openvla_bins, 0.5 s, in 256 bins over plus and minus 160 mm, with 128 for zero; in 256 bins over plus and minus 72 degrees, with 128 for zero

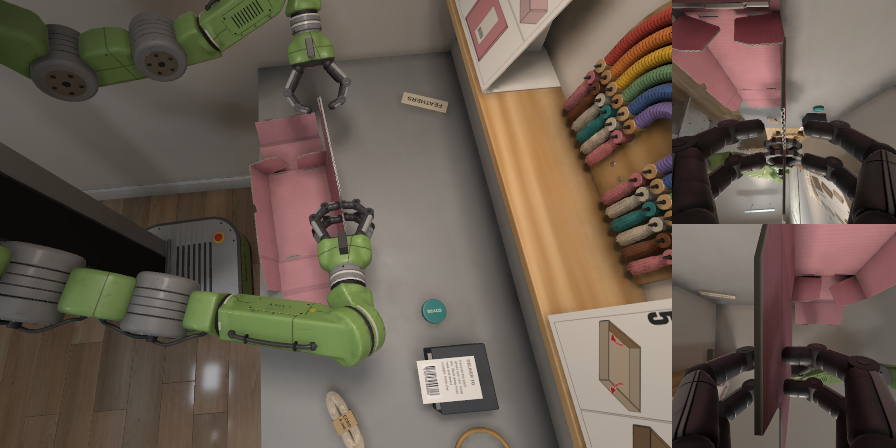R 8 -34 655, -7 -77 63, -99 12 4, 0, tips 18 -10 128, 18 6 124, -18 6 127, -18 -10 127. L -31 -236 713, 17 93 34, 98 -18 0, 35, tips 19 25 131, 18 -26 131, -18 -25 130, -18 26 131. Base. Camera 799, -2 -35 -94

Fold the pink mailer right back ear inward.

128 128 128 128 128 128 0 128 128 128 128 128 128 128 128 128 128 128 128 131 156 138 128 127 126 70 128 128 128 128 128 128 128 128 128 128 128 128 128 128 128
